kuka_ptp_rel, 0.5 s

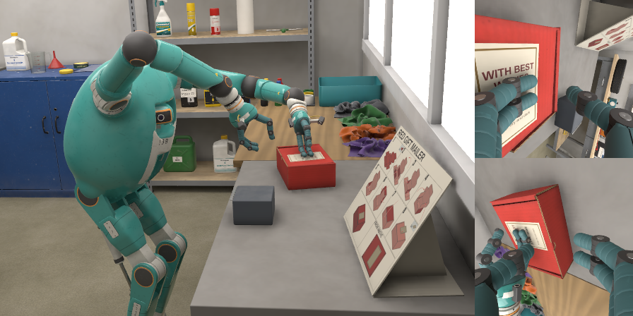R joints 143 71 -124 121 82 -31 -111, 531 -115 959, 45 35 -82, -84 -14 -52, 45, tips 0 -31 145, 12 30 146, -12 30 146. L joints 88 43 -58 76 -84 39 -28, 663 -35 918, 35 -76 -55, 19 -52 83, 32, tips 0 23 145, 12 -27 148, -12 -27 147. Torso joints 419. Base. Camera 1005 -1811 1463, -30 90 -30, 95 30 -4

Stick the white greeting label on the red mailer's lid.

R: PTP_REL {A1 0.09, A2 0.02, A3 0.02, A4 0.08, A5 -0.04, A6 -0.07, A7 0.09}
R: GRIP(45.3)
L: PTP_REL {A1 0.02, A2 0.10, A3 -0.01, A4 0.15, A5 -0.03, A6 -0.03, A7 0.10}
L: SET_index({index_x 0.0, index_y 4.5, index_z -1.1})
L: SET_middle({middle_x 0.0, middle_y 7.1, middle_z -1.2})
